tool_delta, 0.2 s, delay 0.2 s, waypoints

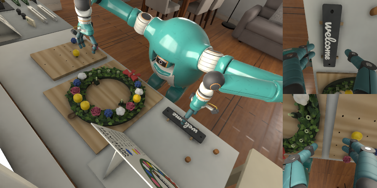R -216 514 764, 1 100 -1, -85 1 52, 64, tips 0 -41 145, 12 40 147, -12 40 147. L 320 570 407, 1 100 0, -68 1 -73, 80, tips 0 49 146, 12 -48 147, -12 -48 147. Base. Camera 1413, 12 74 67, 99 -16 0

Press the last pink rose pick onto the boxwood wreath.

R415550501500500507501t500500500i500501500m500500500 L500500500500500500501t500500500i500500500m500500500 B499500500
